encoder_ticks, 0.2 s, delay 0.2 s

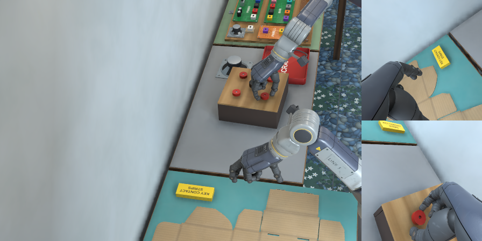R joints 37 86 -93 103 60 -61 45, 505 -61 97, 0 -1 -100, 88 47 -1, 20, tips 15 22 125, 15 71 125, 7 43 74, -10 40 66, -21 40 60. L joints 61 56 -44 102 47 -98 8, 501 358 163, 0 0 -100, -100 0 0, 96, tips 15 12 123, 23 -106 124, 6 -106 125, -10 -40 66, -21 -39 60. Torso joints 513. Base. Camera 424 1342 1288, 19 -71 -67, -98 -17 -10
2474,3028,993,3223,2732,1359,2562,20,15,22,125,15,71,125,7,43,74,-10,40,66,-21,40,60,2738,2684,1552,3206,2581,934,2136,96,15,12,123,23,-106,124,6,-106,125,-10,-40,66,-21,-39,60,513,0,0,2048

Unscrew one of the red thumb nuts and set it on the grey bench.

2288,3016,1009,3182,2592,977,3142,21,16,22,125,15,71,125,7,43,74,-10,40,65,-21,40,59,2737,2687,1554,3205,2583,932,2137,96,15,12,123,23,-106,124,6,-106,125,-10,-40,67,-22,-39,60,511,0,0,2048
